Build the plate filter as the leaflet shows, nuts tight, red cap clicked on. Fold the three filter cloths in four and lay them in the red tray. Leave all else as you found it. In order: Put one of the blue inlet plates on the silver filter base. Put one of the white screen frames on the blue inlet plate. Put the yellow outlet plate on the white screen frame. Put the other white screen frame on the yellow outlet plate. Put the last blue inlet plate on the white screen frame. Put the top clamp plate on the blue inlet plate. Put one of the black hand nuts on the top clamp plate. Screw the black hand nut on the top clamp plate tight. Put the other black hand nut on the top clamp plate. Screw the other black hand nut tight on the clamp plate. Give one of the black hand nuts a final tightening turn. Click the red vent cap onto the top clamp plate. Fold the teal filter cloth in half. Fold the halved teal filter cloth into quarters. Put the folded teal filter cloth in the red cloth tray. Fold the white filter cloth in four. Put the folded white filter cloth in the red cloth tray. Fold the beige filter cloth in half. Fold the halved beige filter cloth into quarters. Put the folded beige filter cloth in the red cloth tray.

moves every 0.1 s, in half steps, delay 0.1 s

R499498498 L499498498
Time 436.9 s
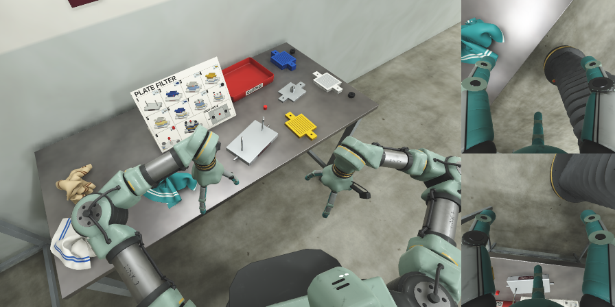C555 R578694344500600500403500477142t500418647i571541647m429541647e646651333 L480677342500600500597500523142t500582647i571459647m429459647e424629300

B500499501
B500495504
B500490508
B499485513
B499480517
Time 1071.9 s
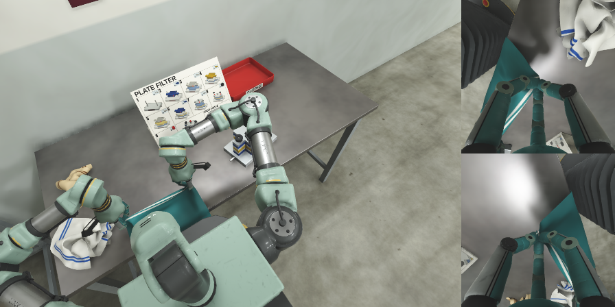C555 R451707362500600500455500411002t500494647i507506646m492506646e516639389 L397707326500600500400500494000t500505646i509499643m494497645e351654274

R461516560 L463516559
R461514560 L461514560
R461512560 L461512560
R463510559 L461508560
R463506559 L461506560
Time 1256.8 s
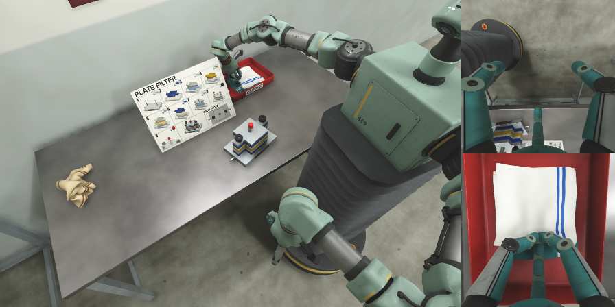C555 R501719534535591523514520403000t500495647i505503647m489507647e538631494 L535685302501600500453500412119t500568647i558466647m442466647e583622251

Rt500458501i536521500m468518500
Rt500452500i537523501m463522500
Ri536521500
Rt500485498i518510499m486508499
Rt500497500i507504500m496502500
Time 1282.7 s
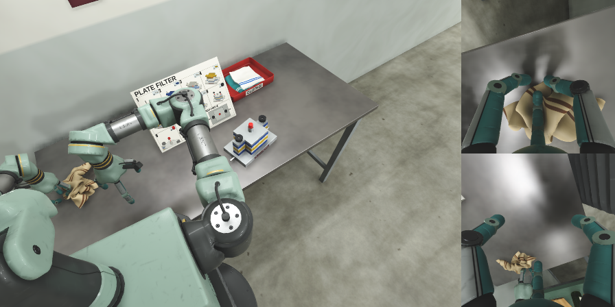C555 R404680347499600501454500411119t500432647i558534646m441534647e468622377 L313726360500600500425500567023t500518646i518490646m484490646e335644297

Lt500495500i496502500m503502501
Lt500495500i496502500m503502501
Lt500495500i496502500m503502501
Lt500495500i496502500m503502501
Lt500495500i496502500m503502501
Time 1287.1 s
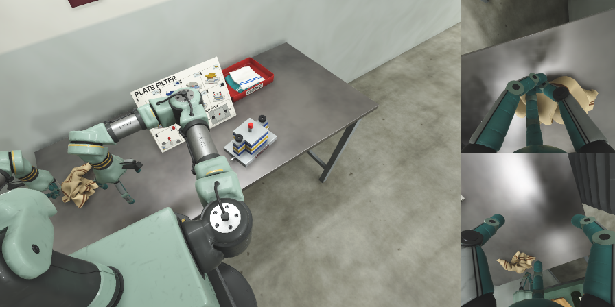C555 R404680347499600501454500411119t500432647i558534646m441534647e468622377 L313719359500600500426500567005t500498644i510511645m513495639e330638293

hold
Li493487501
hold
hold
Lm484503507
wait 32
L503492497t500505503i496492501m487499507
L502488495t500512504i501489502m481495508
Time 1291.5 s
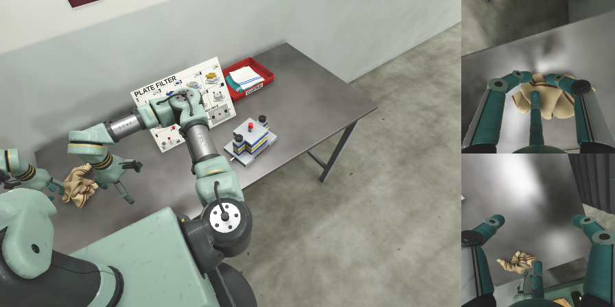C555 R404680347499600501454500411119t500432647i558534646m441534647e468622377 L313715358500600500425500567041t500529647i526488647m478484647e328635291

L500470489502500499500t500502499
L499476492
L502480493t500501500
hold
hold
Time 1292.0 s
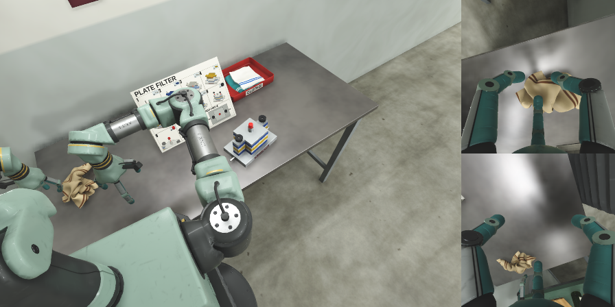C555 R404680347499600501454500411119t500432647i558534646m441534647e468622377 L312711356500600501425500567050t500533646i529483647m471484647e326633289

hold
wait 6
L505498496500494500500t500498499i497502499m504502499
L507500495500486500500t500489497i486508495m515508495
L510502492500476500500t500496499i495503498m506503498
L513504489500468500500t500487496i484509494m516509494
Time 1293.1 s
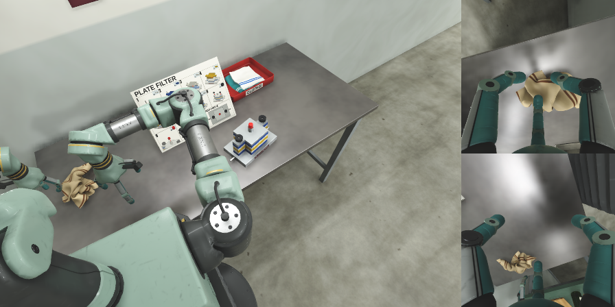C555 R404680347499600501454500411119t500432647i558534646m441534647e468622377 L313710356500600500423500564036t500527645i522487644m479487645e326633288

L513506484500460500500t500504502i506497503m494497503
L514506482500456500500m493496503
L515506484500456500500
L516506485500462500500
L513504489500468500500
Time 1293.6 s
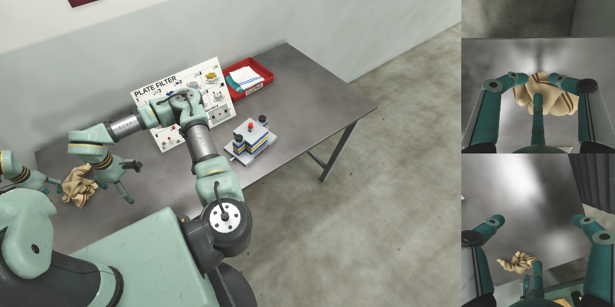C555 R404680347499600501454500411119t500432647i558534646m441534647e468622377 L315712354500600501409500541042t500529646i525486647m475486646e324634285

L512502491500476500500
hold
L507498495
hold
hold
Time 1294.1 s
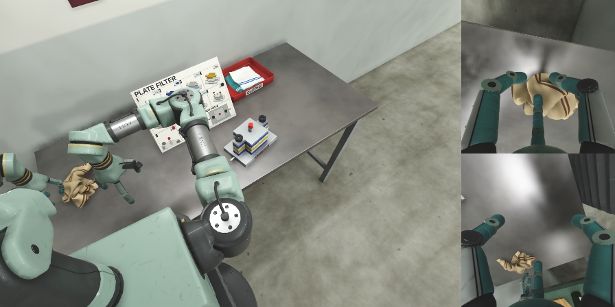C555 R404680347499600501454500411119t500432647i558534646m441534647e468622377 L316713352500600501404500529044t500530647i526485647m475485647e324635284

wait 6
L508508499500494500500
L513520501500490500500
L519532504498488501500
L519536506
L517536504
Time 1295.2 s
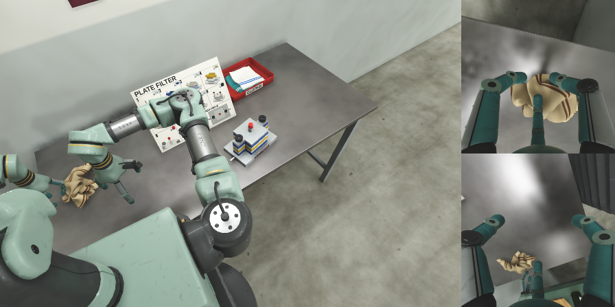C555 R404680347499600501454500411119t500432647i558534646m441534647e468622377 L317717353500600500403500524044t500530647i526485647m475485647e325638285

L512536504
L511532502
L510528503
L507520502
L504516500
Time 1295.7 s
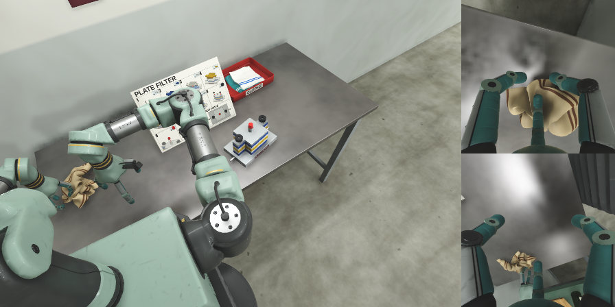C555 R404680347499600501454500411119t500432647i558534646m441534647e468622377 L319724354500600500403500523044t500530647i526485647m475485647e327642287

hold
hold
L504498499
hold
Lm499500500
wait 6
L503498497m499499500
L503500497
L503504497
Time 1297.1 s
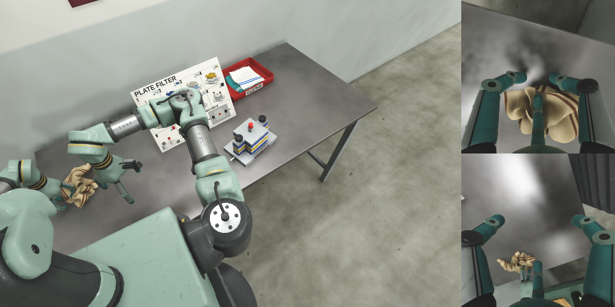C555 R404680347499600501454500411119t500432647i558534646m441534647e468622377 L319726354500600500403500524044t500530647i526485647m474485646e328643287

L504506499
L504506499
Lm500500501
hold
Lm499499502
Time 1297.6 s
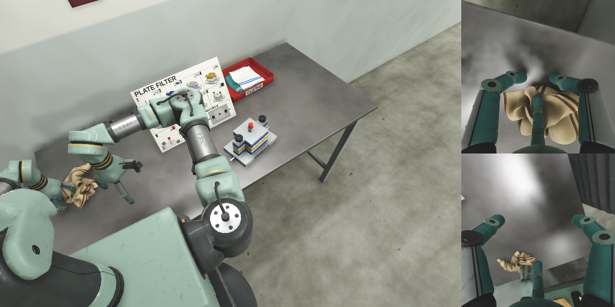C555 R404680347499600501454500411119t500432647i558534646m441534647e468622377 L319726354501600500403500523043t500530647i526485647m475485646e328643288

hold
hold
Lm498499502
Lm497499502
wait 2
Lt500495500i495502500m504503500
hold
Lt500495500i495503500m504503500
Lt500495500i495503500m504502500
Lt500495500m504502500
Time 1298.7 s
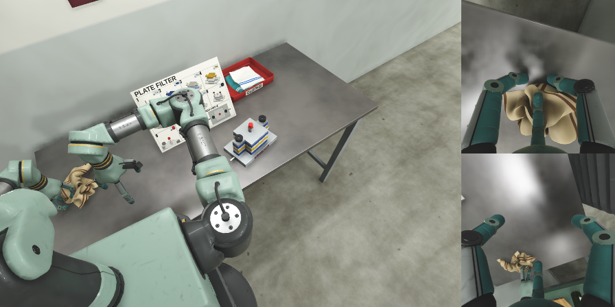C555 R404680347499600501454500411119t500432647i558534646m441534647e468622377 L319726354501600500403500523034t500525647i522487647m479488646e328643288

L503504497t500495500i496503500
Lt500495500i496503500m503502501
Lt500495500i496503500m503502501
L503506497t500495500i496502500m503502501
Lt500495500i496502500m503502500
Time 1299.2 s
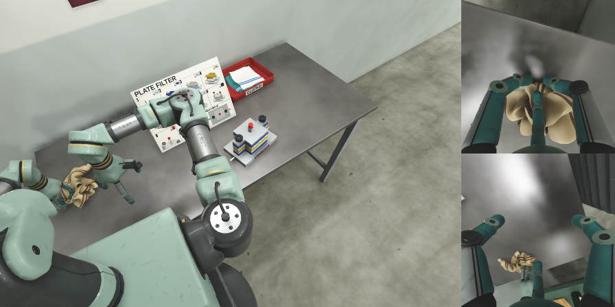C555 R404680347499600501454500411119t500432647i558534646m441534647e468622377 L319726354500600500403500523020t500517647i516491647m485491646e328643288

Lt500495500i496502500m503502500
L503504497t500495500i496502500m503502500
Lt500495500i496502500m503502501
Lt500495500i496502500m503502501
Lt500495500i495503500m504502500
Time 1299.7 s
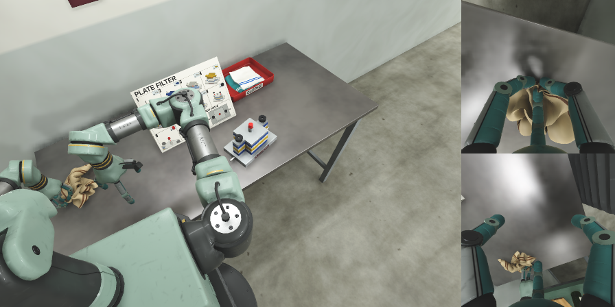C555 R404680346499600501454500411119t500432647i558534646m441534647e468622377 L319726354500600500403500523010t500511647i512493647m489493646e328643288

L502506495t500494499m502501500
Lt500493499i494503499m500500499
Lt500493499i497501499
L503508497t500495498i494503497m505503498
Lt500493495i490506494m511507495
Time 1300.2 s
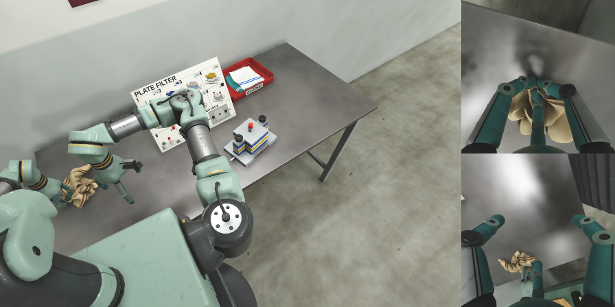C555 R404680346499600501454500411119t500432647i558534646m441534647e468622377 L319726354500600500403500523006t500506648i510494648m488492647e328643288

Lt500491494i486509492m514509493
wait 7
L503506497t500482490i478512485m522513486
R508498503500498500500 L503500497t500473481i467519472m533519473
R515500507 L503492497500502500500t500468476i462522463m538522465
R527500513500494500500 L505480496
R537502518500494500500 L505466496t500468476
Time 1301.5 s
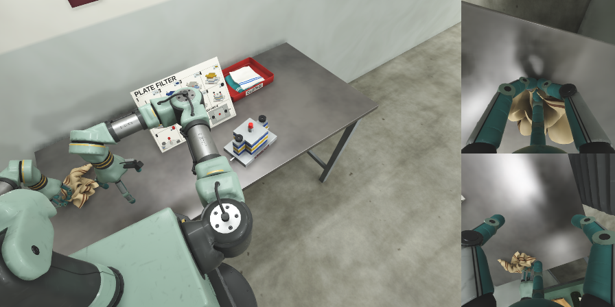C555 R405680347500600501455500411119t500432647i558534646m441534647e468622377 L319726354500600500403500524001t500506647i507494646m491494646e328643288

R545502523500492500500 L505452496
R553502527500490500500 L505444496
R554502529500490500500 L507442495
R556502528500488500500 L507442495
R554504529500490500500 L509444496
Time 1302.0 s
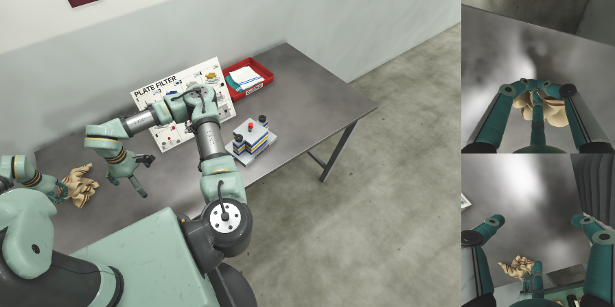C555 R415681353499600501461500408119t500432647i558534646m441534647e480621380 L320716354500600500403500524000t500506647i506494646m491494646e325637285

R556504530500488500500 L507444497
R556504530499490498500 L509444496
R554504531499490498500 L509444496
R550502526499490498500 L513448495
R543502522500492500500 L511454496
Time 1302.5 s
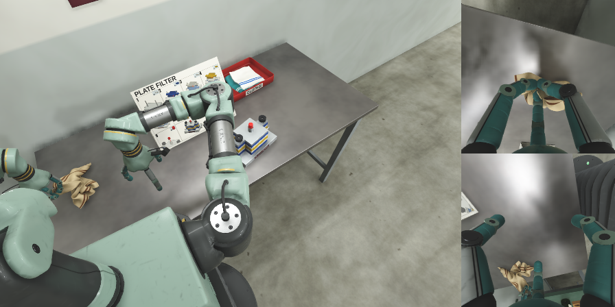C555 R425682359500600500468500405119t500432647i558534646m441534647e491621382 L321706353500600500403500524000t500506647i506494646m491495646e323631284

R534500517500492500500 L509464496
R527500513 L507472497
L506482498
R510500503
hold
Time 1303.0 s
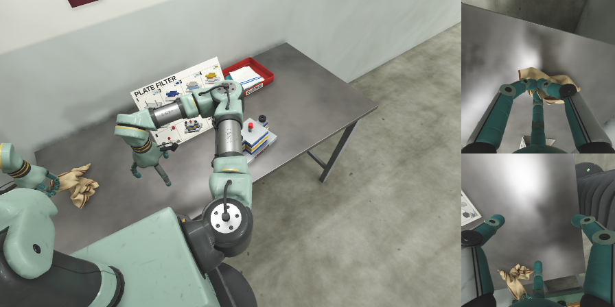C555 R430683362500600500471500404119t500432647i558534646m441534647e497621382 L322701353500600500403500524000t500506647i506494646m491495646e323628283

hold
hold
hold
hold
L502496499
R499498498
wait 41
L504486499
L504474499
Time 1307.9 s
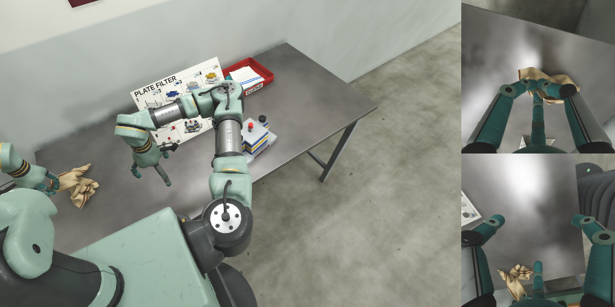C555 R429683362500600500471500404119t500432647i558534646m441534647e497621382 L322701353500600500403500524000t500506647i505494646m491495646e323628284

L506456500
L510444498
L514432497
L518424495
L520418497
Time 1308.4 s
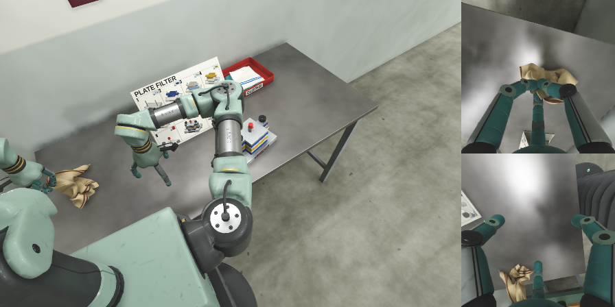C555 R429683362500600500471500404119t500432647i558534646m441534647e497621382 L323693353500600500403500524000t500506647i505494646m491495646e322622283

L524418495
L526418495
L528420494
L528422496
L528422496
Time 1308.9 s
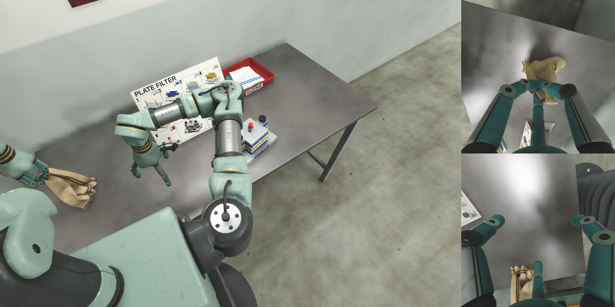C555 R429683362500600500471500404119t500432647i558534646m441534647e497621382 L327679353500600500403500524000t500506647i505494646m491495646e322615282

L530424495
L532424494
L536426493
L539426490
L543428488
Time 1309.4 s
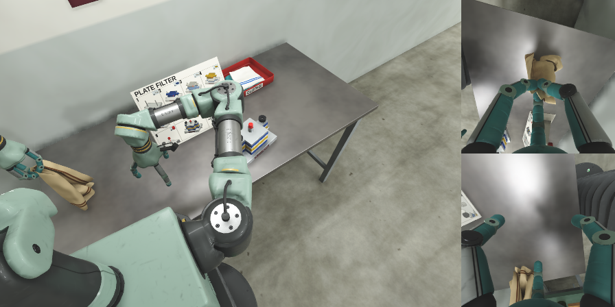C555 R429683362500600500471500404119t500432647i558534646m441534647e497621382 L333663352500600500403500524000t500506647i505494646m491495646e323605282

L544428487
L548430486
L550430485
L552432485
L554434484
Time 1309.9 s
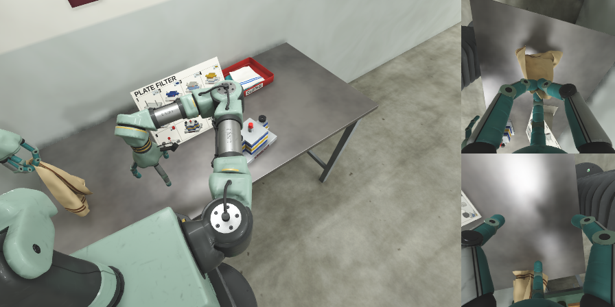C555 R429683362500600500471500404119t500432647i558534646m441534647e497621382 L341651350500600500403500524000t500506647i505494646m491495646e325598281

L556436483
L556438483
L558440482
L558444482
L559446482
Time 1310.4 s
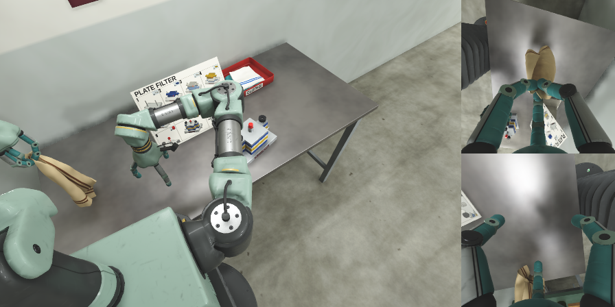C555 R429683362500600500471500404119t500432647i558534646m441534647e497621382 L351639347500600500403500524000t500506647i505494646m491495646e327591282

L561448481i467522465
L564448478
L564450478
L561456479
L555464481
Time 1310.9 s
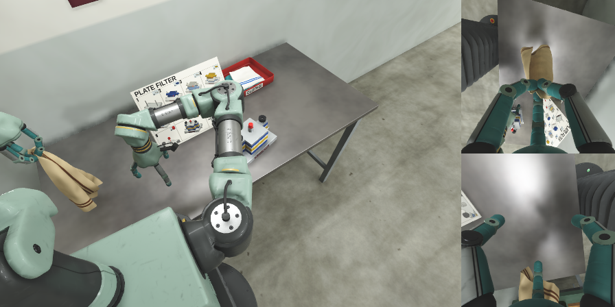C555 R429683362500600500471500404119t500432647i558534646m441534647e497621382 L364628344500600500403500524000t500506647i505494646m491495646e332583283

L543472484
L534480487
L521486492
L511492494
hold
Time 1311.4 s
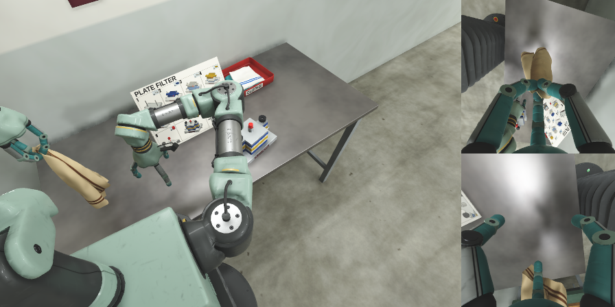C555 R430683362500600500471500404119t500432647i558534646m441534647e497621382 L371624342500600500403500524000t500506647i505494646m491495646e333581284

hold
hold
hold
hold
hold
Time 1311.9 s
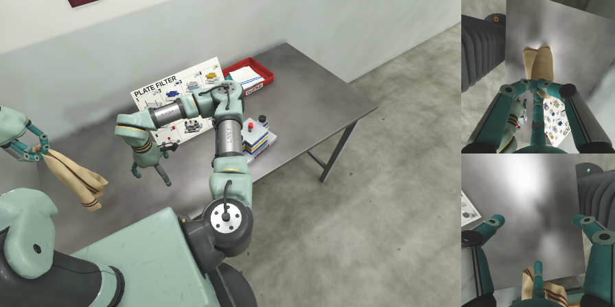C555 R429683362500600500471500404119t500432647i558534646m441534647e497621382 L371624341500600500403500524000t500506647i505494646m491495646e334581284

hold
hold
hold
hold
hold
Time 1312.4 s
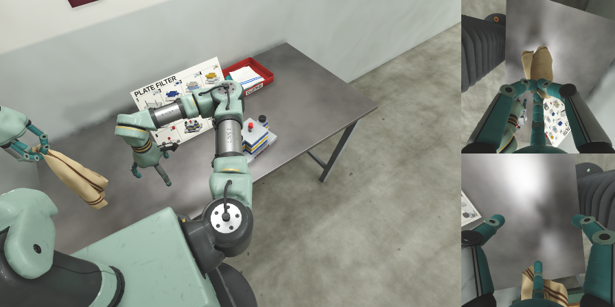C555 R430683362500600500471500404119t500432647i558534646m441534647e497621382 L371624341500600500403500524000t500506647i505494646m491495646e334581284

hold
L501498497501500502500
hold
hold
hold
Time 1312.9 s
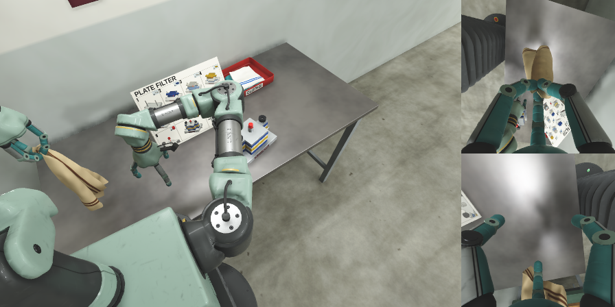C555 R430683362500600500471500404119t500432647i558534646m441534647e497621382 L371624341499600500403500524000t500506647i505494646m491495646e334581284

hold
hold
hold
hold
hold
